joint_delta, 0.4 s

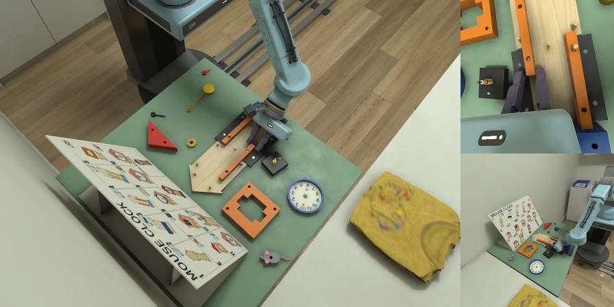R joints 14 59 1 78 -82 62 -73, 659 -282 789, 0 -73 -68, -100 1 0, 21. Torso joints 446. Base. Camera 917 -676 1610, -30 35 -89, 74 67 1

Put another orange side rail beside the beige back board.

R522486482479499494461500 B500500500
